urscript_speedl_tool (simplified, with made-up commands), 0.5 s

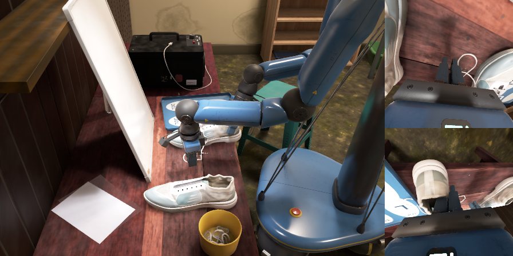R 149 767 1018, -34 89 -30, 34 -19 -92, 9. L 6 787 865, 7 99 11, -22 -9 97, 10. Base. Camera 825, 1 60 80, 100 -1 0

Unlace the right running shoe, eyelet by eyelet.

right: speedl(in_tool([0.000, 0.000, 0.000, 0.00, 0.00, 0.00]), a=5)
right: rq_move(255)
left: speedl(in_tool([-0.032, 0.008, -0.116, -0.07, -0.05, -0.01]), a=5)
left: rq_move(227)
set_base([0.000, 0.000, 0.000])
